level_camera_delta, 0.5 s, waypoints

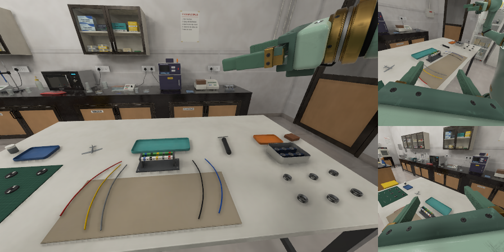R 115 -8 300, -68 15 72, 68 -24 70, 110. L -401 179 68, 72 18 67, 65 15 -74, 83. Base. Camera 390, 0 46 89, 100 0 0

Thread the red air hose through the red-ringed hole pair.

R511572503470519490500 L520534590472490519470 B500500500
